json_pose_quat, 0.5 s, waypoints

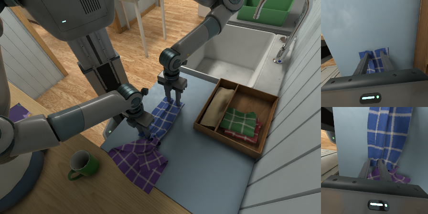R 439 -11 14, 0 0 -100, 92 39 0, 30. L 376 202 15, 0 0 -100, 92 39 0, 43. Base. Camera 802 -78 669, -54 25 -81, 55 83 -11
{"right": {"position": [0.439, -0.011, 0.014], "rotation": [0.000, -0.553, -0.833, -0.002], "gripper": 0.030}, "left": {"position": [0.376, 0.202, 0.015], "rotation": [0.001, 0.554, 0.832, 0.001], "gripper": 0.043}, "base": [0.000, 0.000, 0.000]}

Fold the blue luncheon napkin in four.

{"right": {"position": [0.439, -0.012, 0.056], "rotation": [0.001, -0.553, -0.833, -0.002]}, "left": {"position": [0.374, 0.202, 0.046], "rotation": [0.001, 0.555, 0.832, 0.002]}}
